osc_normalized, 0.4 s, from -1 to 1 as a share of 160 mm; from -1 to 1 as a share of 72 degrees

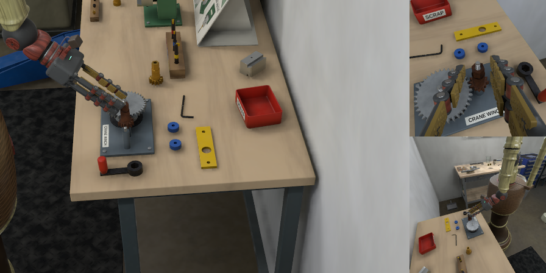R 473 2 126, 65 -48 -60, -59 -81 0, 39. Camera 69 -1293 1181, 34 67 -66, 90 -44 1

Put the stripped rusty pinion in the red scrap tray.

[0.048, -0.039, -0.137, 0.000, 0.000, 0.000, 0.41]
